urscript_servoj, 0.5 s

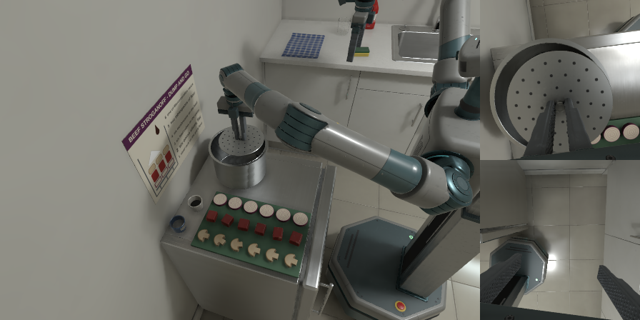R joints -15 131 39 109 -47 92 -140, 451 -355 342, 0 0 -100, 0 -100 0, 128. L joints 121 19 -124 65 -53 84 -45, 726 179 204, -2 -1 -100, -98 -18 2, 17. Torso joints 622. Base. Camera 283 869 939, 38 -57 -73, -88 -47 -9
servoj([-0.2632, 2.2840, 0.6881, 1.8998, -0.8207, 1.6128, -2.4474]) # right
rq_move(0) # right
servoj([2.1107, 0.3308, -2.1712, 1.1348, -0.9242, 1.4698, -0.7775]) # left
rq_move(222) # left
set_torso([0.622])
set_base([0.000, 0.000, 0.0000])

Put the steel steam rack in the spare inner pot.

servoj([-0.2625, 2.2831, 0.6880, 1.9000, -0.8200, 1.6133, -2.4475]) # right
servoj([2.0897, 0.3085, -2.1745, 1.0635, -0.9314, 1.4741, -0.7726]) # left
rq_move(255) # left
set_base([0.000, 0.000, -0.0004])
